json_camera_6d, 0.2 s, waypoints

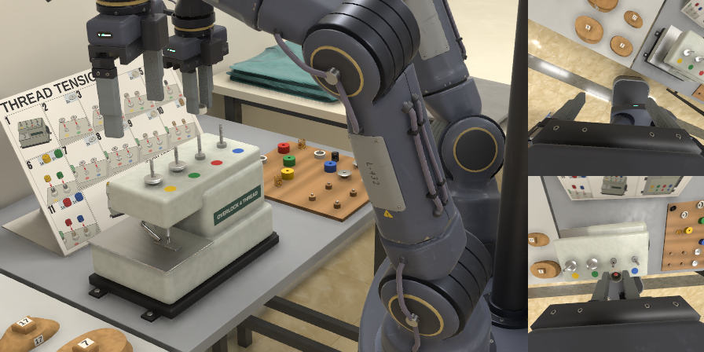R -107 -121 1456, 3 90 44, 60 -37 71, 23. L -154 -81 1051, 3 90 43, 28 -42 86, 110. Base. Camera 808, -3 -90 -43
{"right": {"position": [-0.107, -0.121, 1.456], "rotation": [-0.802, -0.238, 0.547, 0.596, -0.370, 0.713], "gripper": 0.023}, "left": {"position": [-0.154, -0.081, 1.051], "rotation": [-0.959, -0.094, 0.268, 0.282, -0.424, 0.861], "gripper": 0.110}, "base": [0.000, 0.000, 0.000]}

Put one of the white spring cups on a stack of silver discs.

{"right": {"position": [-0.142, -0.093, 1.418], "rotation": [-0.803, -0.238, 0.546, 0.595, -0.366, 0.715], "gripper": 0.014}, "left": {"position": [-0.154, -0.081, 1.051], "rotation": [-0.959, -0.094, 0.268, 0.282, -0.425, 0.860], "gripper": 0.110}, "base": [0.000, 0.000, 0.000]}
